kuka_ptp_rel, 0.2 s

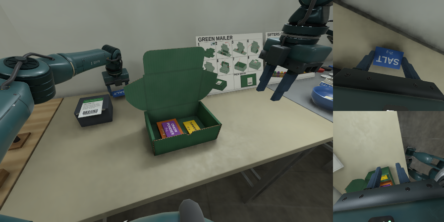R joints 136 38 -121 90 -55 91 -68, 466 -214 202, 0 1 -100, -93 -36 0, 40. L joints 99 27 -113 40 -83 73 -131, 680 352 32, 24 17 -96, 59 -81 0, 74. Torso joints 342. Base. Head 9 38. Camera 115 13 382, 77 12 -62, 15 -99 0

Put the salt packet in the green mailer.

R: PTP_REL {A1 -0.04, A2 -0.09, A3 0.00, A4 -0.08, A5 0.01, A6 0.01, A7 0.00}
L: PTP_REL {A1 4.09, A2 1.78, A3 0.38, A4 3.39, A5 -0.11, A6 3.43, A7 0.79}
L: GRIP(66.1)
